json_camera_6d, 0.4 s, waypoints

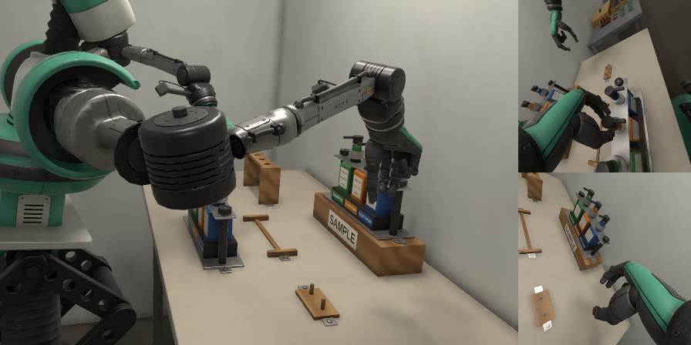R 210 32 882, -5 96 26, 59 -18 79, 45, tips 15 17 125, 24 77 126, 6 77 126, -9 40 66, -21 39 59. L -106 -15 1176, -7 96 27, -69 -24 68, 27, tips 15 -26 125, 24 -68 126, 7 -68 126, -10 -41 58, -22 -40 53. Base. Camera 1293, 6 -96 -27
{"right": {"position": [0.210, 0.032, 0.882], "rotation": [-0.804, -0.199, 0.560, 0.592, -0.181, 0.786], "gripper": 0.045, "thumb": [0.015, 0.017, 0.125], "index": [0.024, 0.077, 0.126], "middle": [0.006, 0.077, 0.126], "ring": [-0.009, 0.040, 0.066], "little": [-0.021, 0.039, 0.059]}, "left": {"position": [-0.106, -0.015, 1.176], "rotation": [-0.717, 0.141, -0.682, -0.693, -0.240, 0.679], "gripper": 0.027, "thumb": [0.015, -0.026, 0.125], "index": [0.024, -0.068, 0.126], "middle": [0.007, -0.068, 0.126], "ring": [-0.010, -0.041, 0.058], "little": [-0.022, -0.040, 0.053]}, "base": [0.000, 0.000, 0.000]}

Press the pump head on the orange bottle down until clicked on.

{"right": {"position": [0.210, 0.032, 0.882], "rotation": [-0.804, -0.199, 0.560, 0.592, -0.181, 0.786], "gripper": 0.045, "thumb": [0.015, 0.016, 0.125], "index": [0.024, 0.077, 0.126], "middle": [0.006, 0.077, 0.126], "ring": [-0.009, 0.040, 0.065], "little": [-0.021, 0.039, 0.060]}, "left": {"position": [-0.109, -0.059, 1.197], "rotation": [-0.646, 0.164, -0.746, -0.760, -0.224, 0.609], "gripper": 0.036, "thumb": [0.015, -0.020, 0.125], "index": [0.024, -0.074, 0.126], "middle": [0.007, -0.074, 0.126], "ring": [-0.009, -0.039, 0.063], "little": [-0.021, -0.039, 0.057]}, "base": [0.000, 0.000, 0.000]}
